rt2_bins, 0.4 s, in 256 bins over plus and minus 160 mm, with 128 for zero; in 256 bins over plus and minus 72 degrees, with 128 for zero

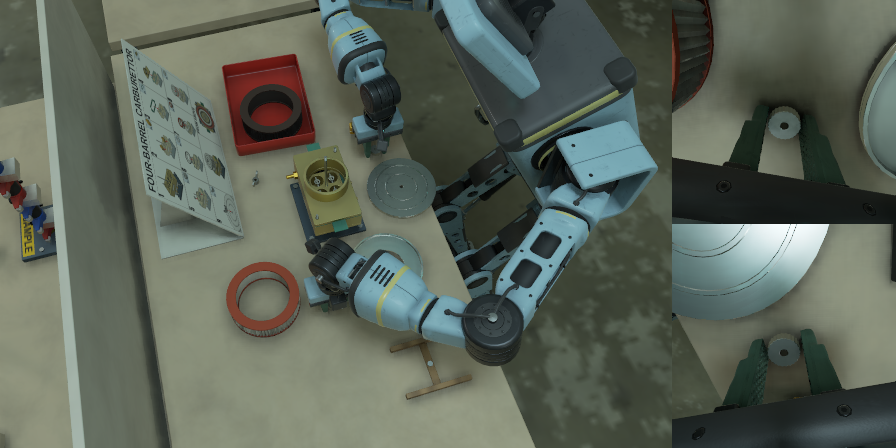R 331 -122 12, 0 0 -100, 100 0 0, 31. L 545 237 14, 1 1 -100, -100 0 -1, 30. Base. Camera 664 686 1236, -13 -46 -88, -96 28 -1

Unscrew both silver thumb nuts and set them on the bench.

0 128 128 131 128 128 128 154 128 127 132 128 128 128 154 128 128 128
